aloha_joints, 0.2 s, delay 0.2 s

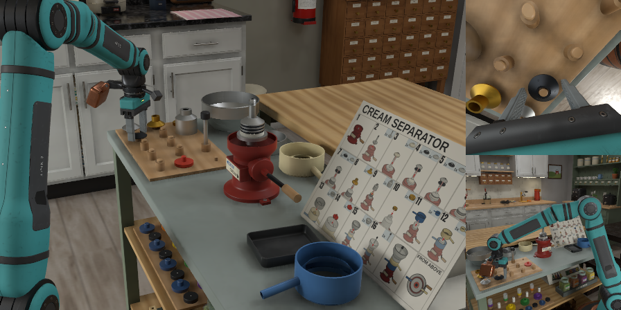R joints -64 15 101 0 64 -84, 376 638 34, 0 0 -100, -53 -85 0, 70. Base. Camera 255 -1056 646, 22 90 -38, 97 -24 0
[-1.112, 0.260, 1.769, -0.001, 1.110, -1.469, 0.63, 0.000, 0.000, 0.000]

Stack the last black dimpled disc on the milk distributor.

[-1.112, 0.261, 1.768, 0.000, 1.112, -1.470, 0.43, 0.000, 0.000, 0.000]
